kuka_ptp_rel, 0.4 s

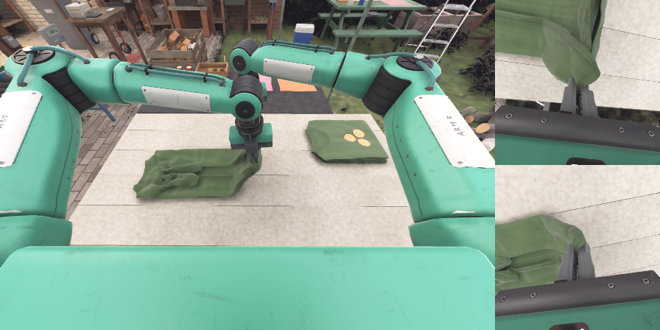R joints 95 12 -95 76 93 -93 -117, 654 -20 222, 0 -11 -99, 1 -99 11, 4. L joints 98 20 -96 115 95 -78 94, 450 -21 221, 0 -10 -99, 0 -99 10, 5. Torso joints 650. Base. Head 0 54. Camera 130 -3 631, 58 0 -81, 0 -100 0

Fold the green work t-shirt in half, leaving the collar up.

R: PTP_REL {A1 0.00, A2 -0.07, A3 -0.01, A4 -0.05, A5 0.00, A6 -0.01, A7 0.01}
R: GRIP(0.0)
L: PTP_REL {A1 -0.01, A2 0.08, A3 0.00, A4 0.05, A5 -0.01, A6 0.01, A7 -0.03}
L: GRIP(0.0)
SET_base({forward -1.7, left 66.2, turn_left 0.01})
